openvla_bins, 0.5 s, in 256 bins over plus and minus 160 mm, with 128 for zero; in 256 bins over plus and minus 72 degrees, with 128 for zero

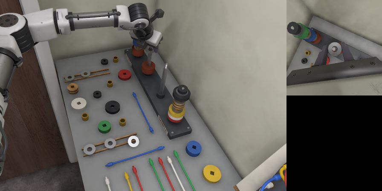R 30 -193 974, 21 24 95, 86 42 -29, 39. Base. Camera 1555, 8 -67 -74

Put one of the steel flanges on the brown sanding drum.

124 164 168 128 128 128 65 128 128 128
